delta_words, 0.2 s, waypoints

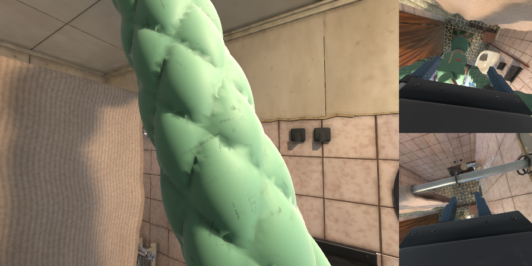R -52 -204 756, -49 81 31, 53 0 85, 41. L -285 -273 171, 0 100 0, 53 0 85, 110. Camera 1757, 0 -5 100, 100 0 0

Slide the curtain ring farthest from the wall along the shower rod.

R right 10 up 14 near 5 tipaway 0 open 40 L right 1 near 1 tipaway 0
